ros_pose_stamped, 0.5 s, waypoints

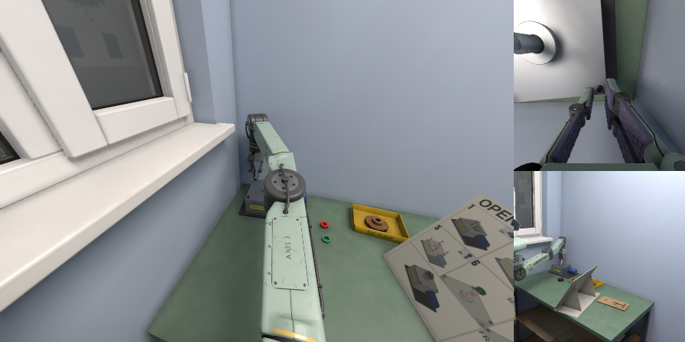R 892 236 102, 1 3 -100, 1 100 3, 16. Base. Camera 242 26 537, 82 26 -51, 30 -95 0
pose: {position: {x: 0.8924, y: 0.2357, z: 0.1017}, orientation: {x: 0.004, y: 1.000, z: 0.016, w: 0.006}}
gripper: {position: 0.0162}
base: {forward: 0.0000, left: 0.0000, turn_left: 0.000}

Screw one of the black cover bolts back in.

pose: {position: {x: 0.8914, y: 0.2386, z: 0.1017}, orientation: {x: -0.197, y: 0.980, z: 0.014, w: 0.011}}
gripper: {position: 0.0072}
base: {forward: -0.0001, left: 0.0000, turn_left: 0.000}
